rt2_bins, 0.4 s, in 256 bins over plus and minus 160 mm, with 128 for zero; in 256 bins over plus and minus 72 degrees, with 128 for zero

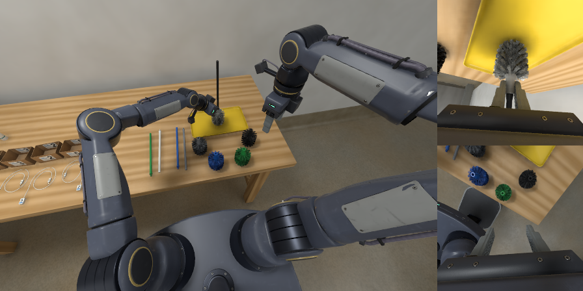R 353 -251 1142, 0 0 -100, 58 -81 0, 60. L 646 -133 942, 35 -60 -72, 87 50 0, 15. Camera 43 -15 1533, 55 -11 -83, -20 -98 0

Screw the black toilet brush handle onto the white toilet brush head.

0 128 128 128 128 128 128 115 128 128 128 128 128 128 186
